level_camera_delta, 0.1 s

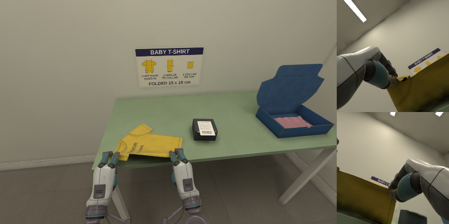R 21 503 401, -24 21 95, 3 -97 23, 0, tips 19 49 153, 29 64 155, 6 63 154. L -213 481 373, -8 23 97, -3 97 -23, 0, tips 21 -51 153, 30 -66 155, 5 -61 155. Base. Head -5 35. Camera 1381, 0 57 82, 100 0 0

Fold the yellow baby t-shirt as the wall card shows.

R500478500495497501500t506532486i500477489m501490495 L501471501495498500501t505469486i499522490m502510495 B500500500
